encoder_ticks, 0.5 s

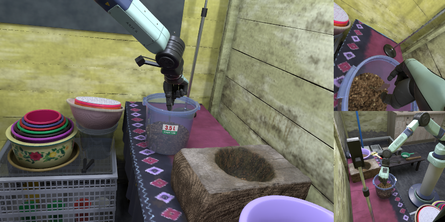R joints 6 60 14 69 38 37 -95, 698 131 154, 9 0 -100, 42 91 4, 18, tips 15 24 124, 15 70 125, 6 43 74, -10 40 66, -22 39 60. Camera 451 -744 493, 24 90 -37, 97 -21 12
2116,2736,2208,2830,2476,2467,962,18,15,24,124,15,70,125,6,43,74,-10,40,66,-22,39,60

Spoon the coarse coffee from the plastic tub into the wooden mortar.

2115,2729,2209,2844,2482,2444,967,9,15,30,124,15,63,125,6,44,74,-10,40,66,-21,39,60
